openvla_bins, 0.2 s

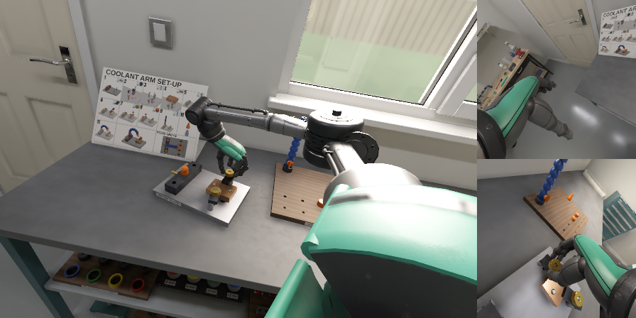R -27 39 687, -15 83 53, 99 11 10, 25, tips 16 26 125, 24 64 126, 6 66 125, -10 43 56, -22 42 51. L -353 -165 161, -14 83 53, 79 42 -45, 96, tips 15 12 123, 21 -106 124, 4 -106 125, -13 -107 122, -28 -104 102. Base. Head -53 26. Camera 487, 14 -83 -53

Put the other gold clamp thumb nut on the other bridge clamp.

128 128 129 139 64 87 92 127 125 128 128 132 128 128 130 128 128 128 131 127 128 130 128 128 128 128 128 128 255 128 128 128 128 128 128 128 128 128 128 128 128 128 128 128 128 128 128 128 128
